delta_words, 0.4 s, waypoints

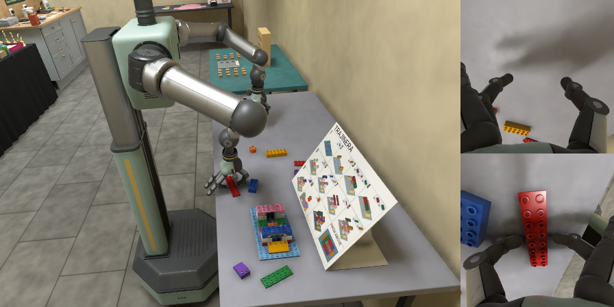R -40 807 933, -1 100 0, -96 -1 -28, 42, tips 0 -31 129, 23 102 129, 0 29 131, -23 103 129. L 103 738 1390, 0 100 1, 89 0 46, 76, tips 0 48 145, 23 -102 129, 0 -46 146, -23 -101 131. Base. Camera 1558, -3 57 82, 100 6 0

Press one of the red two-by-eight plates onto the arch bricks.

R right 0 close 15t500508498i500498502m500489497r500497501 L right 0 tipaway 0 close 1t500500500i500501501m500500500r500497497 B501499500
